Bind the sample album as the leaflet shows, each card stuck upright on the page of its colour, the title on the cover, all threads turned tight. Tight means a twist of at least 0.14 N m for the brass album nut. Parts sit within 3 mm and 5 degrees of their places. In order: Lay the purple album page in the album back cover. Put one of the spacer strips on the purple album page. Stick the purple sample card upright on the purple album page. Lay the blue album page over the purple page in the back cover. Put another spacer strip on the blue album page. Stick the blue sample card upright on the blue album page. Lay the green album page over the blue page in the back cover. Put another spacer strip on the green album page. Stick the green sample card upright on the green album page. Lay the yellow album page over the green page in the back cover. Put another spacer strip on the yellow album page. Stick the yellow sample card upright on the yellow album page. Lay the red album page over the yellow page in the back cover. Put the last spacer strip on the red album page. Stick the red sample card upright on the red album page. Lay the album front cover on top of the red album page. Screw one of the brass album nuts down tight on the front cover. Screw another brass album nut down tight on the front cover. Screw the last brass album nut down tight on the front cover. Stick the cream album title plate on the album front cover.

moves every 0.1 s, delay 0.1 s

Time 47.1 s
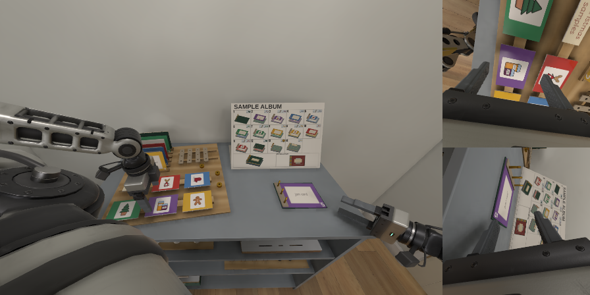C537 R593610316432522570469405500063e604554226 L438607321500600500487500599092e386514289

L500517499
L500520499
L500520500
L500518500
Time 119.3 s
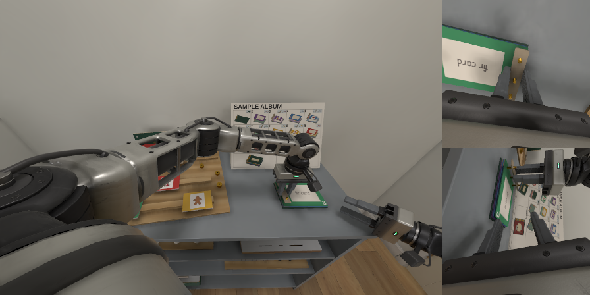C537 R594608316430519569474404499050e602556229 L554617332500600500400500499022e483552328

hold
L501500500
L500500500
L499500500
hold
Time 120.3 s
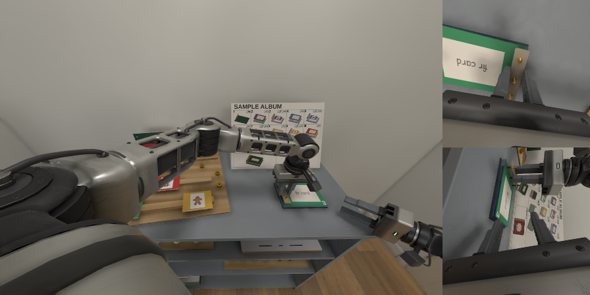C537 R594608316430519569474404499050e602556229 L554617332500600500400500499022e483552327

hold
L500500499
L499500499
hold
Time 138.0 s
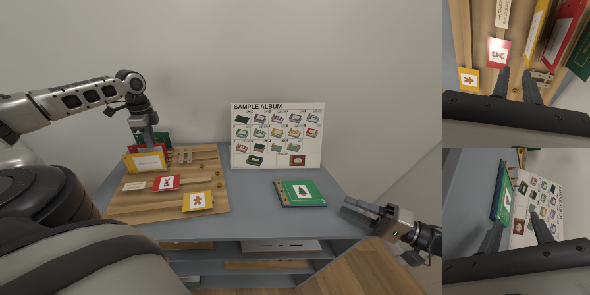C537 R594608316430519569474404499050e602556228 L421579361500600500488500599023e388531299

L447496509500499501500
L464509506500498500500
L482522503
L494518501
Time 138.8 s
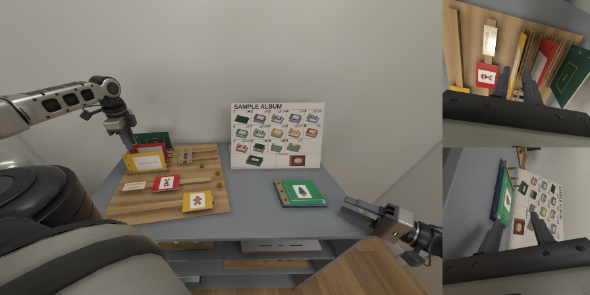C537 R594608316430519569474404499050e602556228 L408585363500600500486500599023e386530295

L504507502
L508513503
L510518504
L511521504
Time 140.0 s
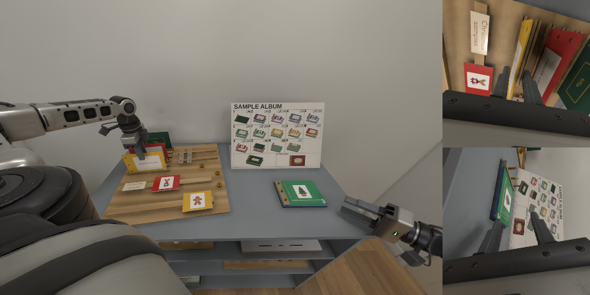C537 R594608316430519569474404499050e602556228 L414600365500600501486499599023e388530299

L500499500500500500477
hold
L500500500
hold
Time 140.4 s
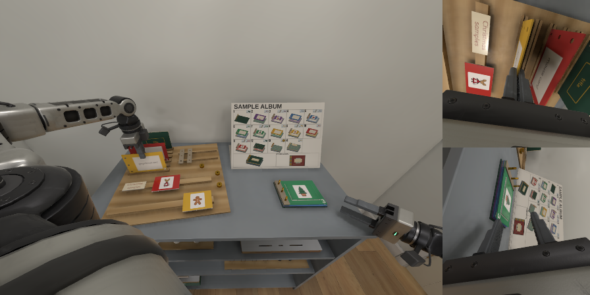C537 R594608316430519569474404499050e602556228 L414600365500600500486500599001e388531299

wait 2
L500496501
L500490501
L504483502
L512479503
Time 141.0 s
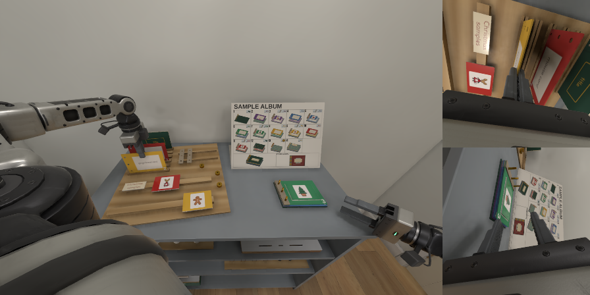C537 R594608316430519569474404499050e602556228 L414598365500600500486500599001e388530299

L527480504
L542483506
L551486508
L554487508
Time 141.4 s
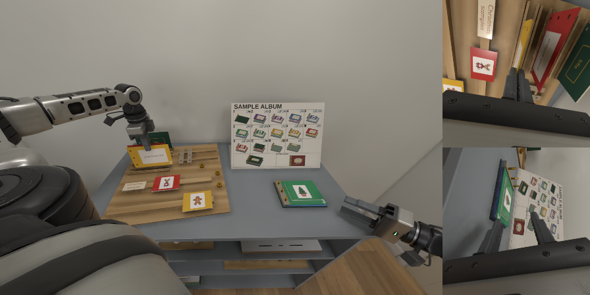C537 R594608316430519569474404499050e602556228 L427590367500600501486499599001e392531306

L555487506
L555486504499501500500
L554484498497501499500
Re500501500 L552482490494501497500e525497523
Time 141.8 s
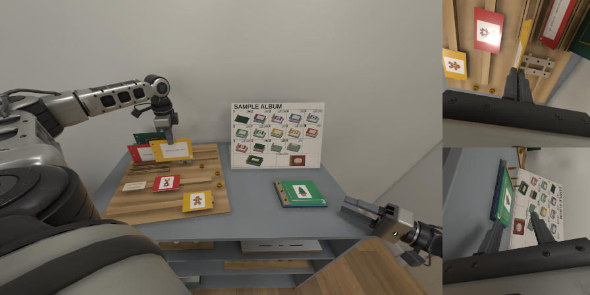C537 R594608316430519569474404499050e602556228 L450584369500600500487500599001e403533318

L550479480492502495500
L548477473490502494500
L548480468488503494500
R499499500501500500472 L549483467487503493500
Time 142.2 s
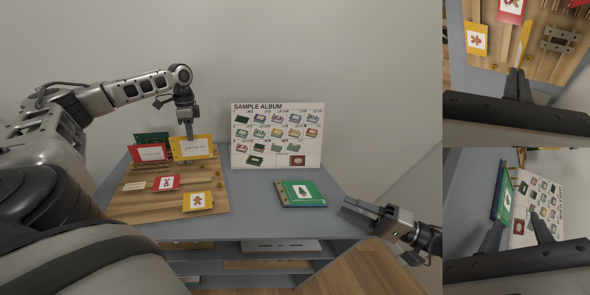C537 R594608316430519569474404499050e602556228 L474574358507599485490516598001e412531325

R496493498504499500500 L550486466488503493500
R492484496509497500500 L550489465488503493500e525499512
R485470493516494500500 L551490464488503493500e527499512
R478460490523491501500 L551490465488502493500e530499512
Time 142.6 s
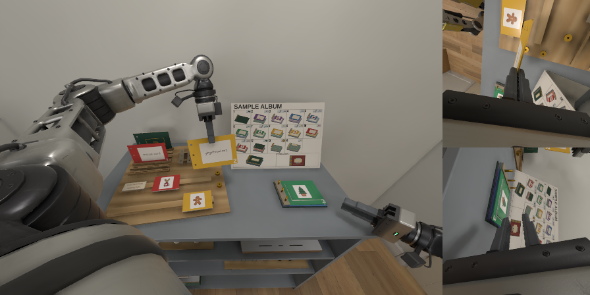C537 R591602314427510568474405486022e604554225 L496569344516593467497534594001e423531331

R471457487527490501500 L551492465487502493500e531502510
R466460484528490501500 L551494466487503493500e533505511
R463463481528490501500 L550497465488503494500e534506509
R462469480528490501500 L549501466488502494500e534508507
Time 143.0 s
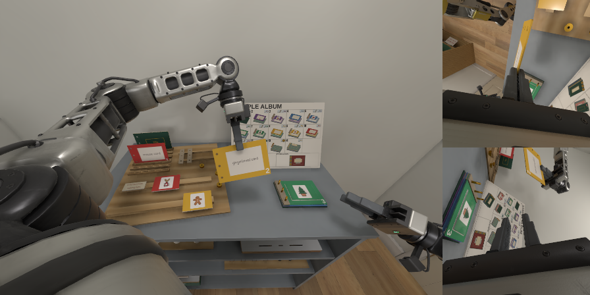C537 R577584308418484555480418446022e607553220 L517566329522584450505550586001e437533335

R464482481524491500500 L546504468489502494500e533509505
R469494484519493500500 L540506473490502494500
R479499492511496501500 L529505480493501495500
R487499500 L518503488496501497500
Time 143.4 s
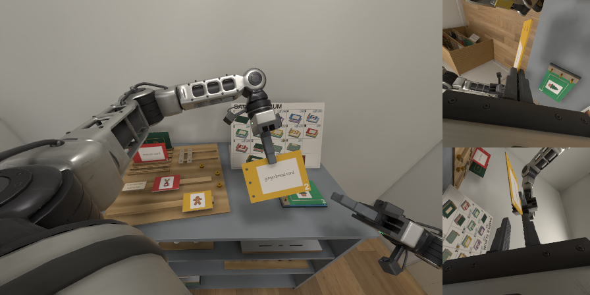C537 R564580302414470540487437424022e606556220 L534568317526574438511562578001e449537337

R487496505e499496506 L508501495
R484494507 L503501498499500499500
R482494509 L500500500
R482494509
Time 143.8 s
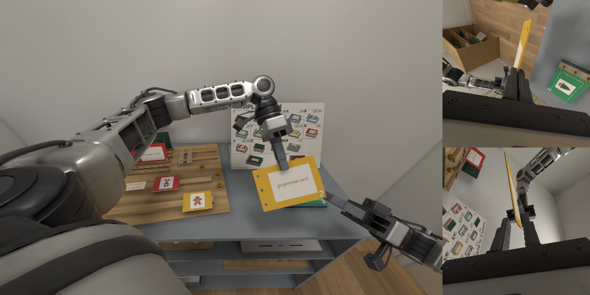C537 R559578304414469540487437424022e605555222 L536569315527572436513563577001e451538337

R486495506
R491497504500500499478
hold
hold
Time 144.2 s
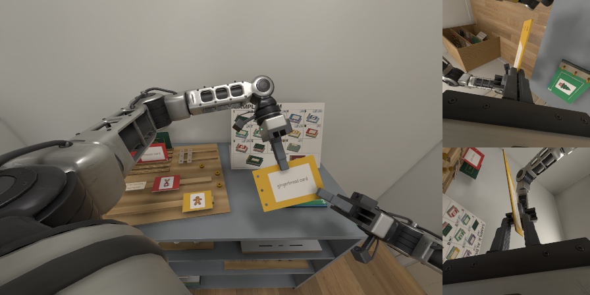C537 R553576306413470540487437424002e605555223 L536568316527572436513563577001e451538337

hold
R501500500500500500500
hold
hold
L499500500500500501529
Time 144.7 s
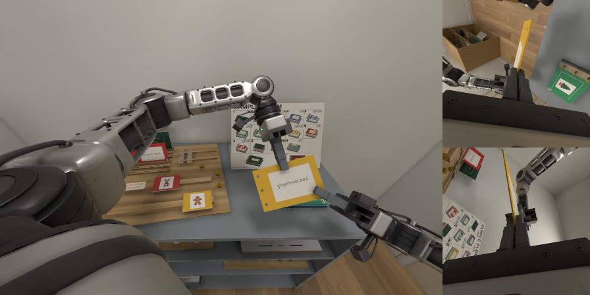C537 R554576306413470539487437423001e605555223 L536568315528572436513563577001e451538337

hold
R500500500 L500500500
hold
L499499502
L495495505
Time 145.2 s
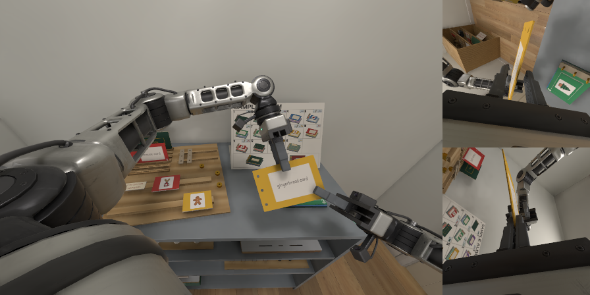C537 R554576306413470540487437423001e605555223 L536568315527572436512563577030e451538337

R502502502499501500500 L491492509501500500500
R507505504496502501500 L489489513503500501500
R515510509490503501500 L496495513507499503500
R524517515484505501500 L510507508514499506500
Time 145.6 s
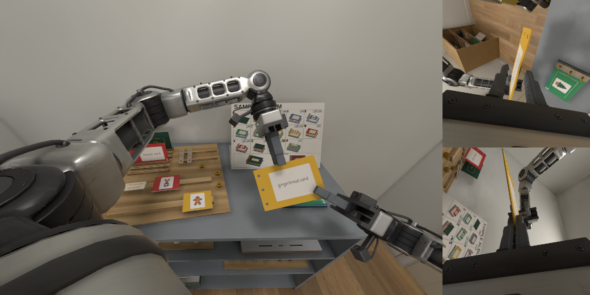C537 R557578308414472544485432428001e605555223 L533565320526576440511559580030e449535337

R531522519480506501500 L523519502520499509500
R534526521478507501500 L530527500523499511500
R535526522478508501500 L530533499523499511540e542490496
R535526522477508501500 L529538499521499509540e541492493
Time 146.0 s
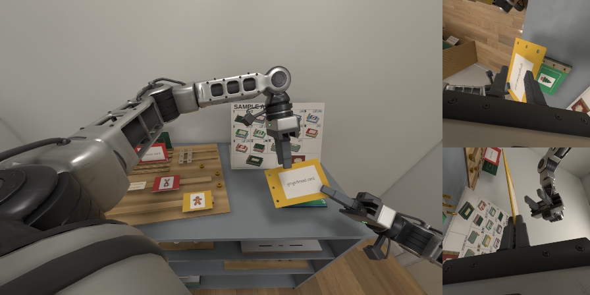C537 R569587316419485557481415450001e603555227 L542574321516592463503537593030e464531336

R535526521477508501500 L527540499519498508540
R534526520478508501500 L525542499516498507540
R530522518481507501500 L522538499514499506500
R524520514484505501500 L517532499511500505500
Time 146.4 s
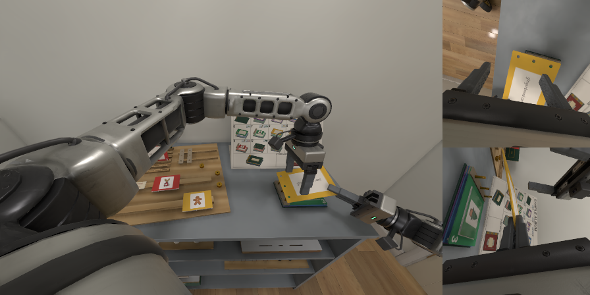C537 R585599325427506568479403486001e598556234 L554593320504600491498509600110e481532331

R518514510488504501500 L513523499508500503500
R512509506492503500500 L508515499506500502500
R506505504496502500500 L504508499
R502502502
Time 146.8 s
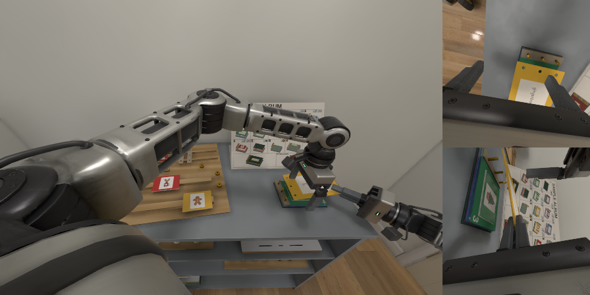C537 R590603328430514569479402499001e593560239 L558600320500600500498500600110e488535328

hold
R501499500500500500500
hold
hold
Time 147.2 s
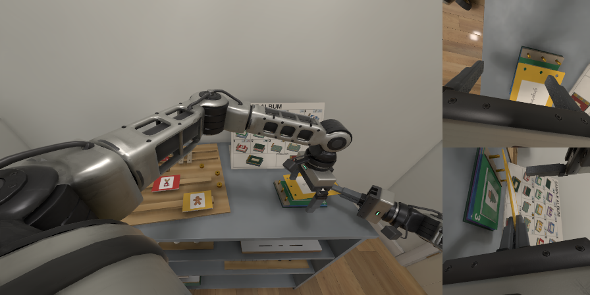C537 R591604328430515570479402500001e592560239 L558600320500600500498500600110e487535328

R498501500
R495501501
R492502502
R489503503499501499500
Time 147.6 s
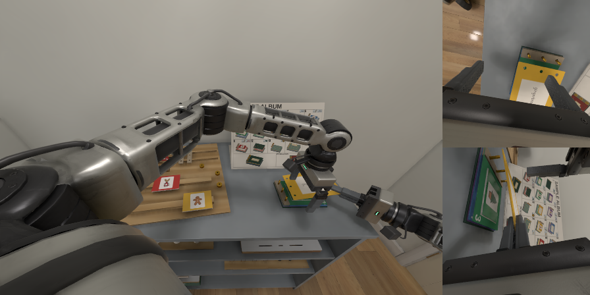C537 R589604329430515570479402500001e593559239 L558600320500600500498500600110e487535328

R488505503
R491505502
R494505501
R497505500
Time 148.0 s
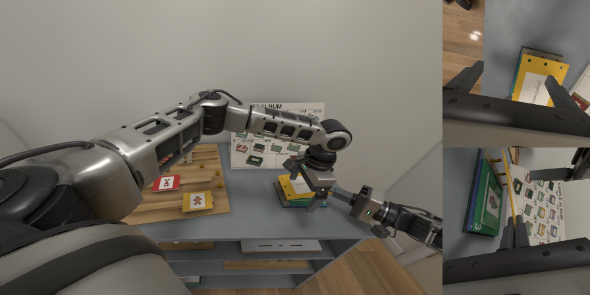C537 R585606330430516570479402501001e594558238 L558600320500600500498500600110e487535328

R500506500
R501507500
R500508500
R500508500
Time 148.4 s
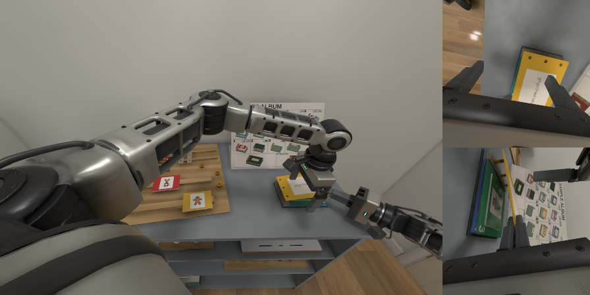C537 R585608330430516570479402501001e592561239 L558600320500600500498500600110e487535328

R500506500
R500505500
hold
hold
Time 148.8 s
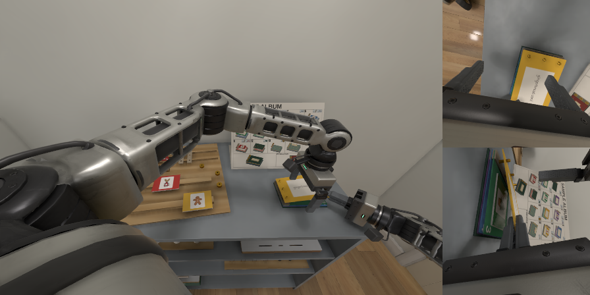C537 R585611330430516570479402501001e589564240 L558600320500600500498500600110e487535328

R500500500
hold
L499500501500499500460
R500500500500500499500 L495500504500497500460
L489501508500494500460
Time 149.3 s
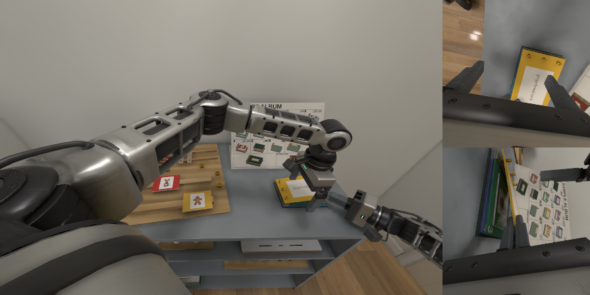C537 R584611330430516570478402501001e589564240 L558600321500600500496500600070e487535329

R500501500500500498500 L478501515500489500470
R500501500500500498539 L467502522500484500500e467496514
L457502528500480500500e459495515
R499500500 L452503531500478500500e453497513
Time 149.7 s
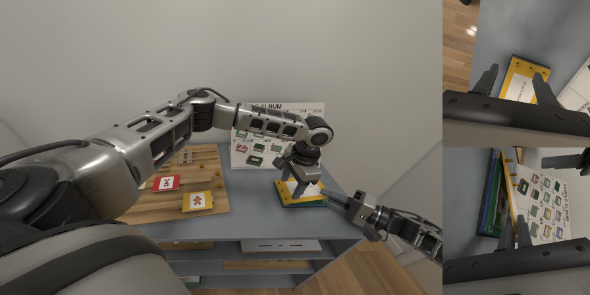C537 R584611330431518570476403501041e591563239 L545601329500600500475500597040e474533334

L450503533500476501500
L450503534500476501500
L450503534500476500500
L450502533500476500500
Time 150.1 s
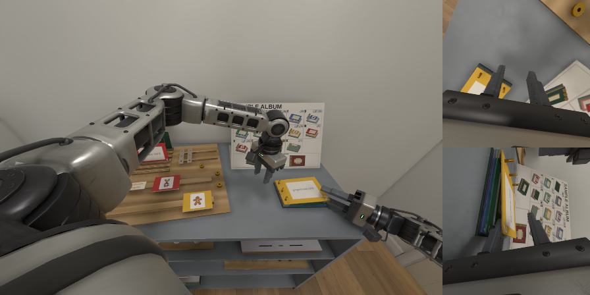C537 R584611330431518570476403501041e590563239 L526602342500600500447500585040e453534337

R502500499 L450502533500476500500e457497497
R505500498 L450503533500476501500
R509500497 L450503534500476501500
R512501496 L450503533500476500500
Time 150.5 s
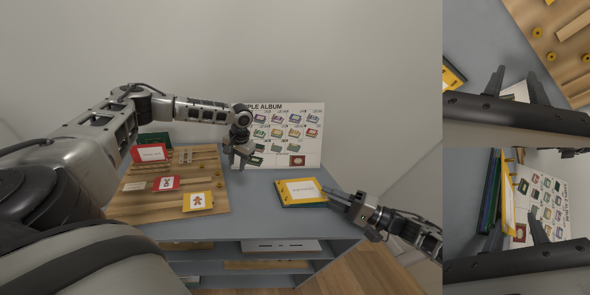C537 R586611329431518570476403501041e589564240 L505603356500600500420500561040e436534335

R513500493e483514507 L450503533501476500500
R513498490e501502498 L450503533501476500500
R512497488e520489488 L450503533500476500500
R511496485e531481480 L451502533500476500500
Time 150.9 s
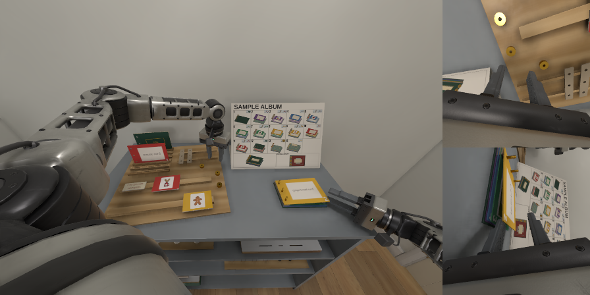C537 R592611325431518570476403501040e589565239 L481605372500600500403500525040e423534331

R506495483 L454502531500478501500
R504494482 L458502528500480501500
R502495486 L466502523500484500500
R500497491 L473502518501487500500
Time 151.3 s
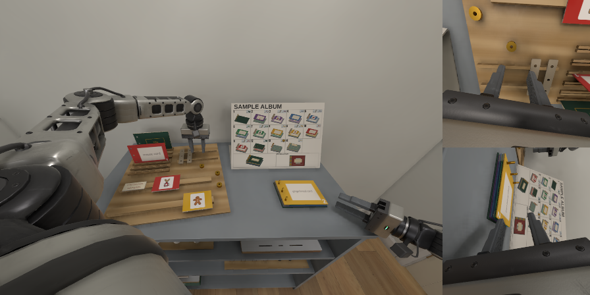C537 R594609318431517570476403501040e600557230 L463605384500600500400500495040e419535329

R500499496 L482501512501491500500
L489500507500495500500
R500500500 L495500504500498500500
R499500500
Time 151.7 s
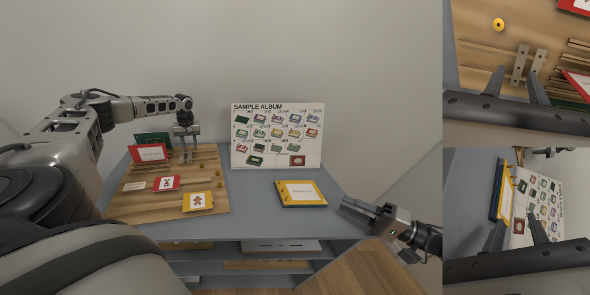C537 R594608317431518570476403501040e601556229 L457606387500600500401500486040e419535329

hold
hold
L501503500
L501507500e501498500
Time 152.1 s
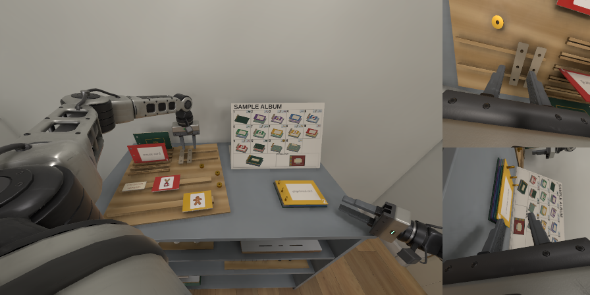C537 R594608317431518570476403501040e601556229 L458606388500600500401500486040e419536329

L500513500
L500517500
L500522500
L500522500
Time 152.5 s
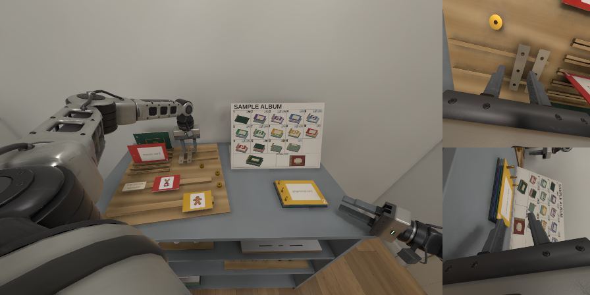C537 R594608317431518570476403501040e601556229 L458613388500600500401500486040e420537329

L500518500
L500513500
L500509500
L500505500
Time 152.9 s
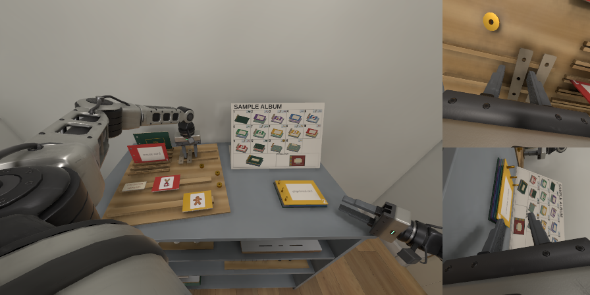C537 R594608317431518570476403501040e601556229 L457619388500600500401500486040e422539330

L500502500
hold
L500500500500500501479
hold
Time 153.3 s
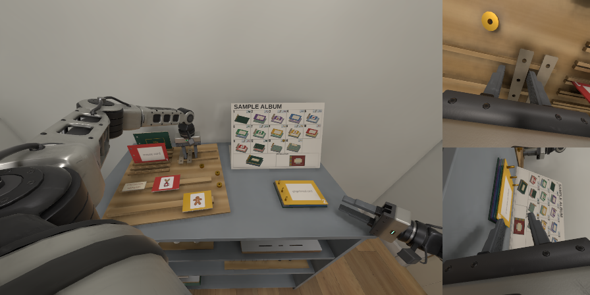C537 R594608317431518570476403501040e601556229 L457620388500600500401500486031e422540330

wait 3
L500500500500500500496
hold
hold
L500493500
L501486500
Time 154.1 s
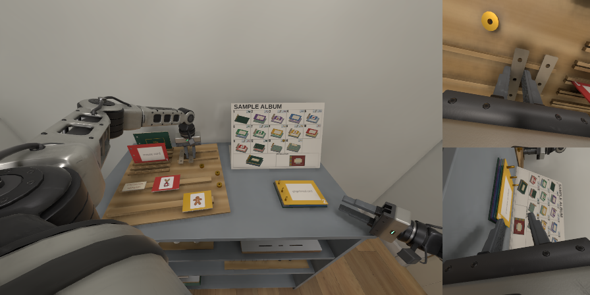C537 R594608317431518570476403501040e601556229 L458619387499600500401499486022e422539330

L506477497
L513473492500501500500
L527477484
L539485476500502500500e503491502
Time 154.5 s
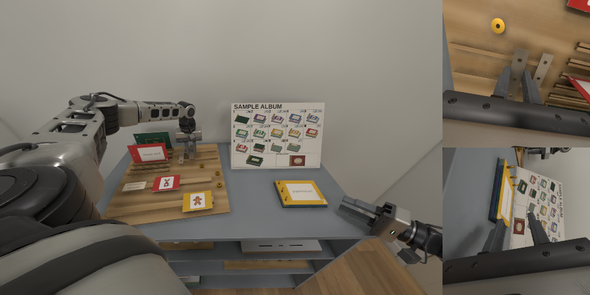C537 R594608317431518570476403501040e601556229 L464609384499600500401499487022e420536329

L548489471500502500500
L550490470500502500500
L551491470499502500500
L550493470499502499500
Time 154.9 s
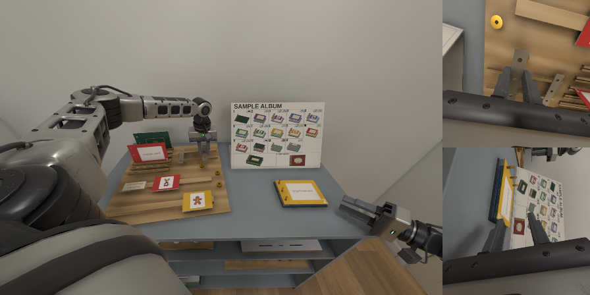C537 R594608317431518570476403501040e602556229 L481605373499600501401499490022e426534332

L551495469500502499500
L551496469500502500500e531496509
L551498469500502500500
L551499469
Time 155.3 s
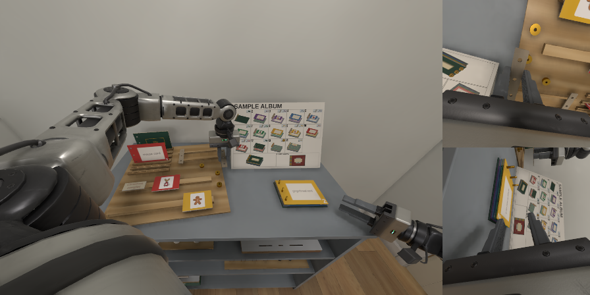C537 R594608317431518570476403501040e601556229 L506603358499600501400499493022e439533336

L550501469499502500500
L551500470e542501502
L551500470500502499500e546499500
L551501469501502499500
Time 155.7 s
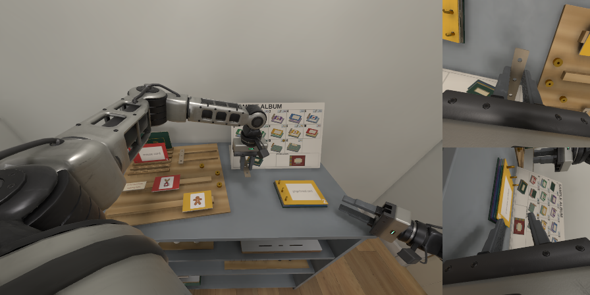C537 R594608317431518570476403501040e601556229 L527603345499600500400499495022e458534337

L550501469500502500500
L547504472500502500500
L532515481
L515525490500502499500
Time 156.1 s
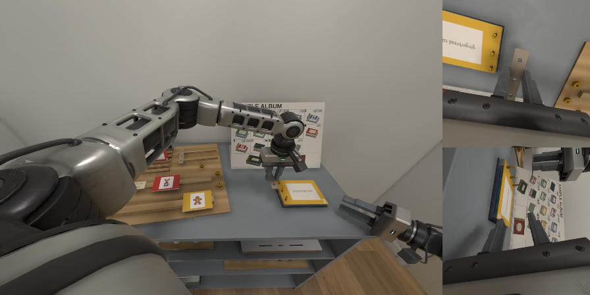C537 R594608317431518570476403501040e601556229 L545604334499600500400499498022e476536333

L504519498
L500508500
hold
hold
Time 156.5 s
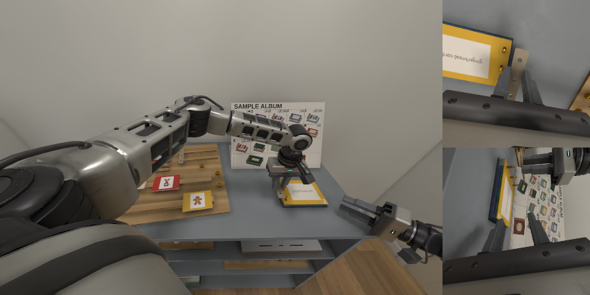C537 R594608317431518570476403501040e602556229 L547610333500600500400500499022e477539332

L502500500
L505501500
L509502500
L512503500
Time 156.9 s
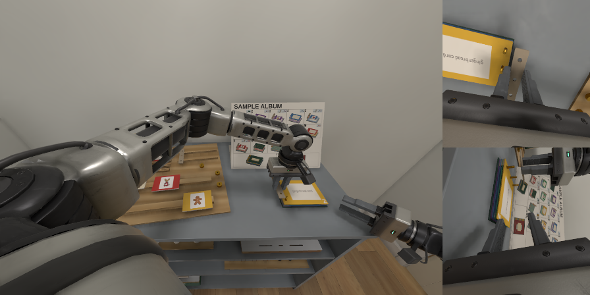C537 R594608317431518570476403501040e601556229 L548611333500600500400500499022e479540332

L514504500e514500494
L513505499
L508504500
L503504500
